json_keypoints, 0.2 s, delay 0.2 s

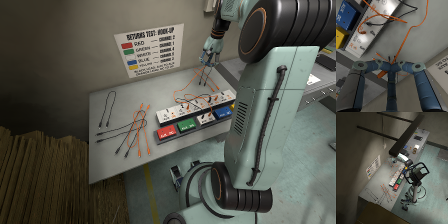R 510 -201 1104, 0 0 -100, 97 24 0, 0, tips 0 -11 133, 3 2 133, -7 3 132. Base. Camera 39 188 1503, 51 -17 -85, -31 -95 0
{"arm": {"points": [510.4, -200.8, 1223.8, 500.7, -203.5, 1103.8, 520.0, -198.7, 1103.8], "thumb": [0.0, -10.7, 132.8], "index": [2.8, 2.2, 132.9], "middle": [-7.1, 3.1, 132.1]}, "base": [0.0, 0.0, 0.000]}

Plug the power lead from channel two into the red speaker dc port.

{"arm": {"points": [510.3, -200.7, 1223.5, 500.6, -203.5, 1103.5, 520.0, -198.6, 1103.5], "thumb": [0.0, 0.3, 124.8], "index": [-11.7, -6.7, 120.7], "middle": [5.3, -3.1, 122.1]}, "base": [-2.1, 3.3, 0.000]}
